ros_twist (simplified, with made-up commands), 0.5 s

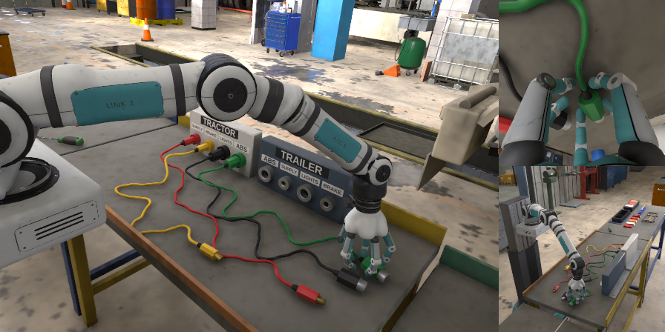R 671 -388 875, -3 -14 -99, -1 -99 14, 57, tips 0 -30 147, 30 -10 146, 27 33 147, -23 28 148, -29 -9 147. Base. Camera -80 -625 1493, 68 57 -46, 67 -74 7

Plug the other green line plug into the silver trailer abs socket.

twist: {linear: {x: -0.001, y: 0.000, z: 0.001}, angular: {x: 0.00, y: 0.00, z: 0.00}}
gripper: {position: 0.032}
thumb: {thumb_x: 0.000, thumb_y: 0.017, thumb_z: -0.001}
index: {index_x: -0.006, index_y: 0.002, index_z: 0.000}
middle: {middle_x: -0.002, middle_y: -0.004, middle_z: -0.001}
ring: {ring_x: 0.009, ring_y: -0.013, ring_z: -0.001}
little: {little_x: 0.017, little_y: 0.004, little_z: -0.001}
cmd_vel: {linear: {x: 0.000, y: 0.000}, angular: {z: 0.000}}
